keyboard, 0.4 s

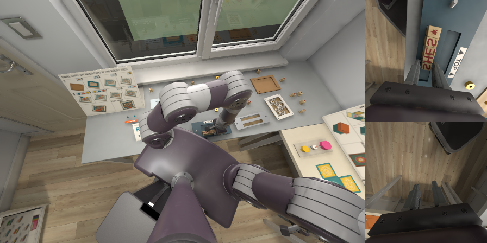R 451 688 -181, 0 100 0, -50 0 87, 32. L 219 785 239, -1 100 0, -17 0 99, 32. Base. Camera 815, 0 93 36, 100 0 0

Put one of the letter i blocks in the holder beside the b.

L> a12 r50 w9 q3
